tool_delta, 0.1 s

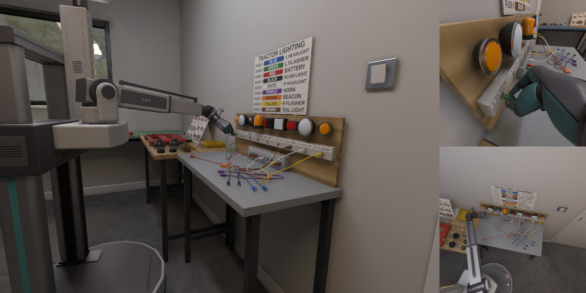R 93 162 1491, 58 77 26, 42 -1 -91, 0, tips 16 39 121, 16 60 122, 7 33 70, -8 29 64, -17 31 56. Base. Camera 1074, 0 17 99, 100 -2 0

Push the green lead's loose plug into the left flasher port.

R505496505501500500500t504519492i503482494m500500501r500500499l501500501 B500500500
